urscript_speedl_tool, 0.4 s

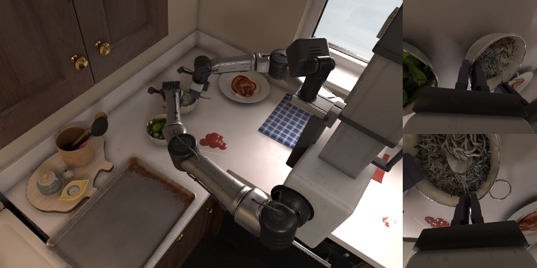R 46 998 1029, -10 99 5, 33 -2 94, 9. L -54 1017 971, 2 92 39, 46 -36 82, 10. Base. Camera 1996, 6 78 62, 100 -7 0

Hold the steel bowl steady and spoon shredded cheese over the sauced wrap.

speedl(in_tool([-0.011, -0.018, -0.009, -0.07, 0.54, -0.01]), a=5) # right
rq_move(254) # right
speedl(in_tool([0.000, 0.000, 0.000, 0.00, 0.00, 0.00]), a=5) # left
rq_move(231) # left
set_base([0.000, 0.000, 0.000])
